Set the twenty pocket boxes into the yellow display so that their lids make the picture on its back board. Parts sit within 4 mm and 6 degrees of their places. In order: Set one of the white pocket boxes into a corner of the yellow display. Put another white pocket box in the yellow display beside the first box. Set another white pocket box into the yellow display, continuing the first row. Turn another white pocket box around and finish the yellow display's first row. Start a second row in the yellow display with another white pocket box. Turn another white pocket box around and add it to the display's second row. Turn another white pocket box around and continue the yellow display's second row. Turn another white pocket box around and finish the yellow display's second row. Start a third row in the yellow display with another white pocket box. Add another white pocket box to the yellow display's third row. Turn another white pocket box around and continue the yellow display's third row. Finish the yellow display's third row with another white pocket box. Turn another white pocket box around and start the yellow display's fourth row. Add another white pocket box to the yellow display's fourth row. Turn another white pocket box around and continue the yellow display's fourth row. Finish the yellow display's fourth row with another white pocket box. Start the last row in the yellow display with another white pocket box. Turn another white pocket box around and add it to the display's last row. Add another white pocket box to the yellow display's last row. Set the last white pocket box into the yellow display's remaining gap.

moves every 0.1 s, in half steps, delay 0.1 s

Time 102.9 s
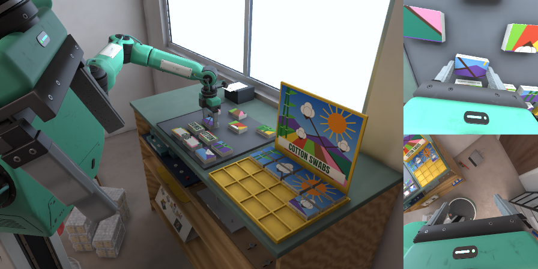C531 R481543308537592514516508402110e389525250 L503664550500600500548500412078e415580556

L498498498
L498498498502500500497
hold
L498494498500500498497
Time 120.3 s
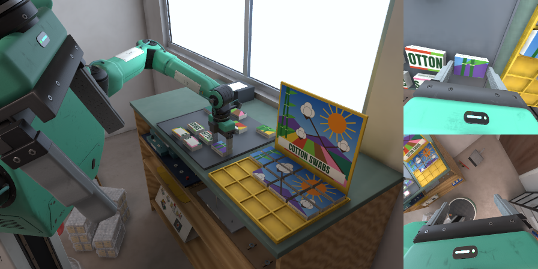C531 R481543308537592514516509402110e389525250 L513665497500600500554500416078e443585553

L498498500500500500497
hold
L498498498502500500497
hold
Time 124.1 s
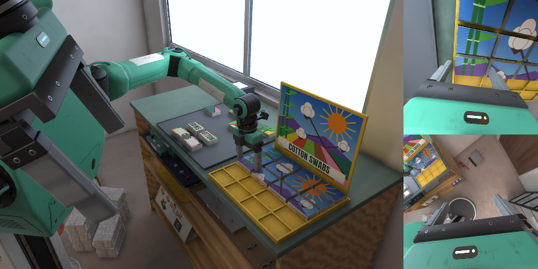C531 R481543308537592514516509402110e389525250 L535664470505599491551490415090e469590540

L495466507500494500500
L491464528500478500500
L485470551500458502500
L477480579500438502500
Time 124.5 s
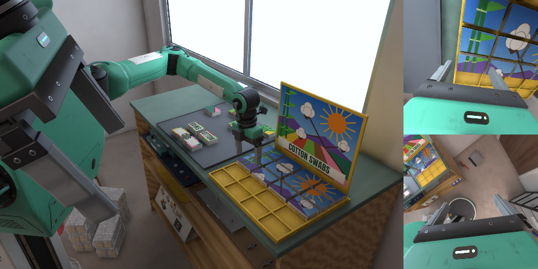C531 R481543308537592514516509402110e389525250 L535659473506599491557490418090e467588542

L473488598502422502500
L471496609502414502500
L469498609500412502500
L469498611500410502500
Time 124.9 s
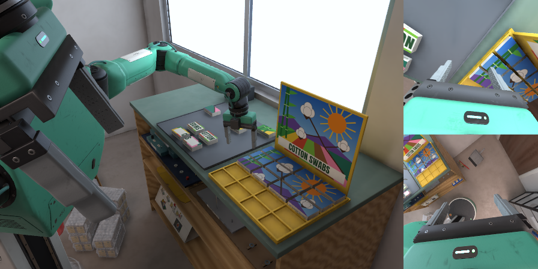C531 R481543308537592514516509402110e389525250 L530656492508600496590491458090e453586549

L469498611500410502500
L469498611501410504500
L469498609499412504500
L468498607498412502500
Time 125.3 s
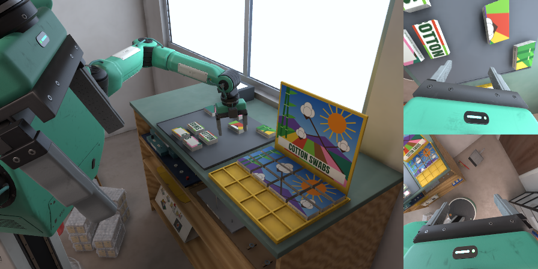C531 R481543308537592514516509402110e389525250 L524656515506600501597494522090e438583554

L466498608500412502500
L466498608498412502500e457494508
Re502502500 L469498609498410500500e460500505
L468498607498410500500
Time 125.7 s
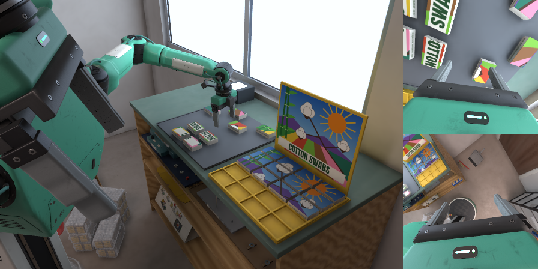C531 R481543308537592514516509402110e389525250 L517656538503600503564496577090e427581556

L468496605498412500500
L466500606498412500500
L470500605498414500500
L472500596498420500500
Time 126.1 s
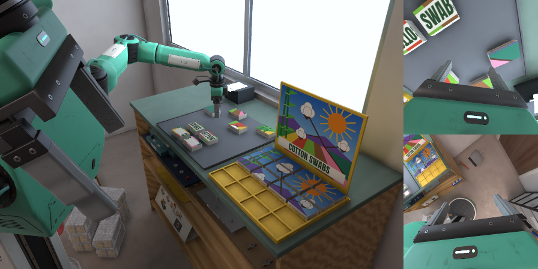C531 R481543308537592514516508402110e390525250 L511656561500600502503498600090e421580556

L476502581498432498500
L482502556500452498500
L488502535500470500500
L495498515502486500500
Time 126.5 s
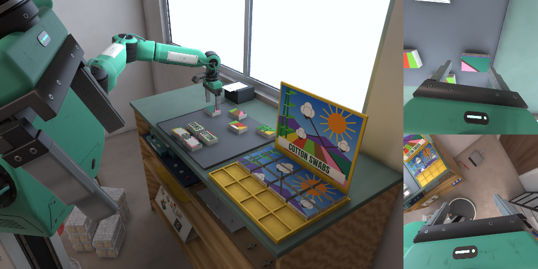C531 R481543308537592514516508402110e390525250 L507657579500600499455501589090e419579556

L496498503
hold
hold
L498512500500500500500
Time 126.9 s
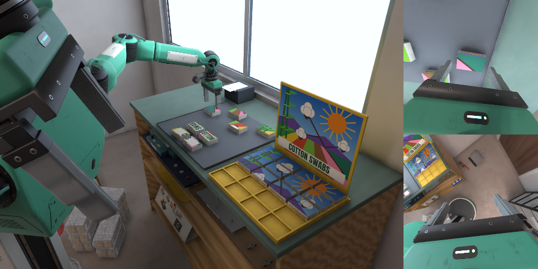C531 R481543308537592514516508402110e390525250 L506658581500600500449500586090e419579556

L498528500
L498534498
L498528498500500500497
L498516498
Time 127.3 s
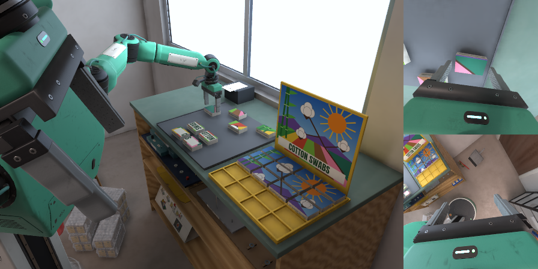C531 R481543308537592514516508402110e390525250 L506663581500600500449500586090e421579556

L498502498500500500497
hold
L498496498500500500497
hold
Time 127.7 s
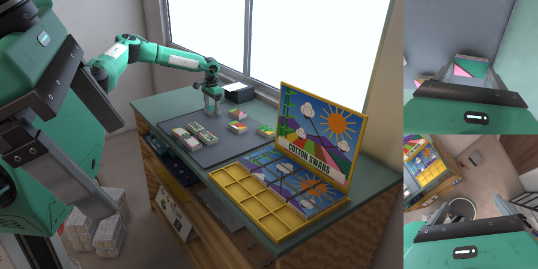C531 R481543308537592514516508402110e390525250 L506665581500600500449500586084e422580556

L498498498500500500497
hold
L498496498500500500497
hold
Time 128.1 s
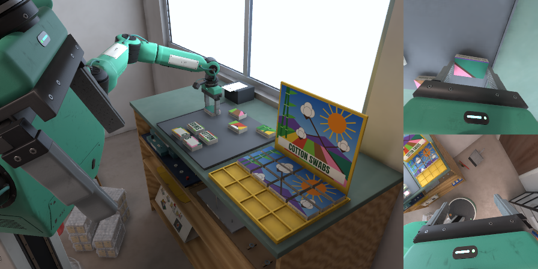C531 R481543308537592514516508402110e390525250 L506665581500600500449500586078e422580556

L500498500502500500497
hold
L498494498500500500497
L497476496e490504502
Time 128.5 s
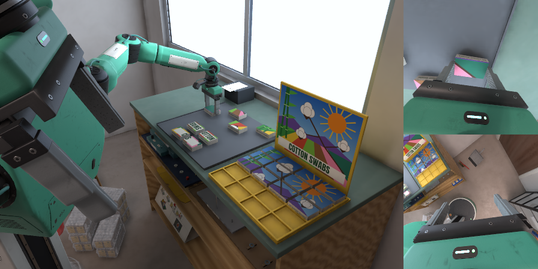C531 R481543308537592514516508402110e390525250 L506665581500600500449499586075e422580556

L500456490500504498500e484504503
L505452471500514500500
L511460449500526502500
L521474423500538502500
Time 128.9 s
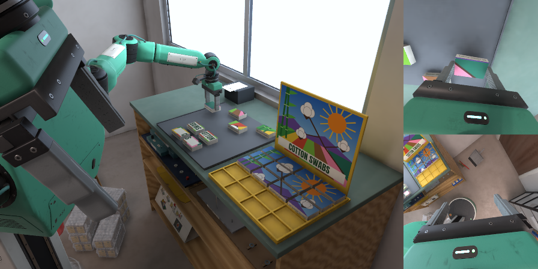C531 R481543308537592514516508402110e390525250 L506659580500600500451500587074e419580556

L526484406500546502500
L527492398500552502500
L528496395500554502500
L528498395500554502500
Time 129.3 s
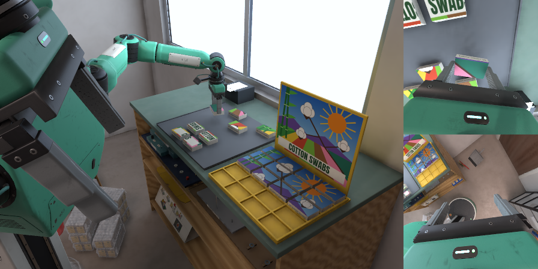C531 R481543308537592514516508402110e390525250 L512655560499600501483499599074e422580556

L530496393500554502500
L530498393502556502500
L530498393502554502500
L528498395500554502500
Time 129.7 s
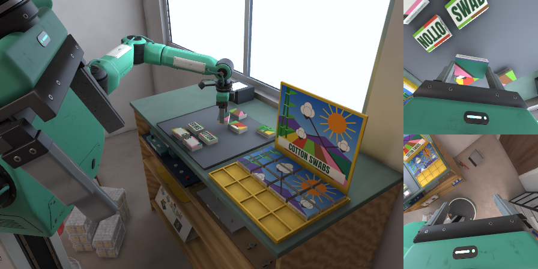C531 R481543308537592514516508402110e390525250 L518655538498600503524498597074e430581555

L528496395500554502500
L530496395502554502500
L530498393502554500500e573508479
L528498395502554500500e577506474
